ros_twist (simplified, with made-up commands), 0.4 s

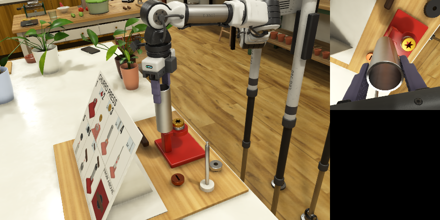R 738 355 256, 1 1 -100, -67 -74 -1, 49. Base. Camera 912 1082 648, -21 -83 -51, -96 28 -7

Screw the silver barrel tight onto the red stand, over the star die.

twist: {linear: {x: -0.104, y: -0.068, z: -0.006}, angular: {x: 0.01, y: -0.01, z: 0.79}}
gripper: {position: 0.039}
cmd_vel: {linear: {x: 0.000, y: 0.000}, angular: {z: 0.000}}
